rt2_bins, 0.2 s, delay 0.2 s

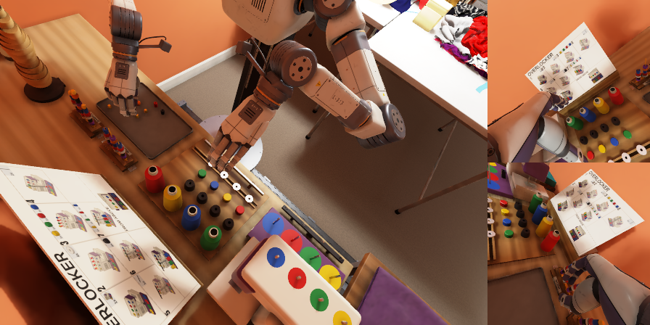R 538 -47 924, 1 0 -100, 77 64 1, 23, tips 15 28 125, 24 66 126, 6 66 125, -9 40 66, -21 39 59. L 500 290 1074, 0 0 -100, -100 0 0, 96, tips 15 12 123, 21 -106 124, 4 -106 125, -13 -107 122, -28 -104 102. Base. Camera 790 448 1550, -50 -19 -85, -65 73 22

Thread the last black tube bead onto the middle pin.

0 95 118 111 128 128 128 194 128 128 128 128 128 128 128 128 128 128 128 128 128 128 128 128 128 128 128 128 128 0 128 128 128 128 128 128 128 128 128 128 128 128 128 128 128 128 128 128
